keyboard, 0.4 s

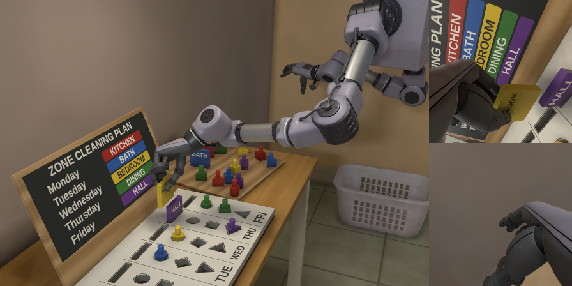R 345 534 1984, -19 74 65, -69 -57 45, 96, tips 15 -12 123, 26 105 124, 5 106 125, -16 106 122, -40 102 103. L -137 593 1136, -26 82 -51, 89 0 -46, 8, tips 15 -33 124, 21 -56 125, 5 -55 125, -12 -42 56, -28 -39 51. Base. Camera 745, 0 38 92, 100 0 0

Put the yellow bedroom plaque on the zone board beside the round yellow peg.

L> a15 f22 s40 q1 x8 thumb 0 -1 0 middle 0 1 -1 ring 0 -1 -1 little 0 -1 -1
